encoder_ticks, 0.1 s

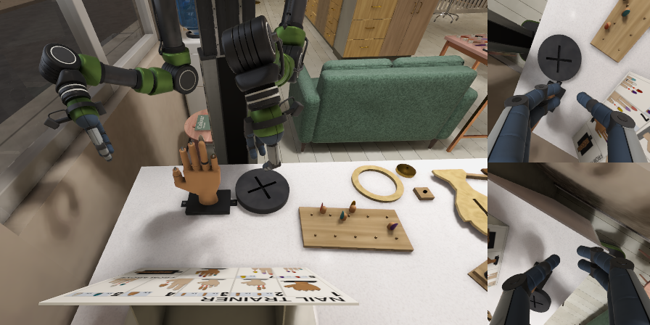R joints 59 -7 126 51 -99 120, 353 -450 173, 20 7 -98, -92 -33 -21, 25, tips 0 -22 146, 12 21 147, -12 21 147. L joints -35 30 91 -23 -99 -145, 552 -65 224, -16 3 -99, 97 16 -16, 24, tips 0 21 145, 12 -20 147, -12 -20 147. Torso joints 787. Camera 920 -194 584, -70 16 -69, 26 97 -3
2716,1974,3482,2633,918,3415,25,0,-22,146,12,21,147,-12,21,147,1654,2385,3089,1786,926,397,24,0,21,145,12,-20,147,-12,-20,147,787

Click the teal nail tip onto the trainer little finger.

2716,1974,3482,2633,918,3415,26,0,-22,146,12,21,147,-12,21,147,1719,2357,3057,1723,951,511,24,0,22,146,12,-20,147,-12,-20,147,787
